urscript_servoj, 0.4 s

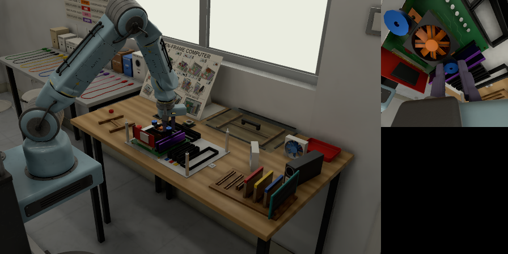R joints 38 39 32 120 -48 37 -45, 484 -102 80, 0 0 -100, 85 -52 0, 21. Torso joints 475. Base. Camera -375 -1029 742, 65 60 -46, 68 -73 0
servoj([0.6568, 0.6781, 0.5556, 2.0930, -0.8454, 0.6433, -0.7876])
rq_move(179)
set_torso([0.475])
set_base([0.000, 0.000, 0.0000])

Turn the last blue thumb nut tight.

servoj([0.6429, 0.6731, 0.5411, 2.0898, -0.8234, 0.6406, -0.7292])
rq_move(214)
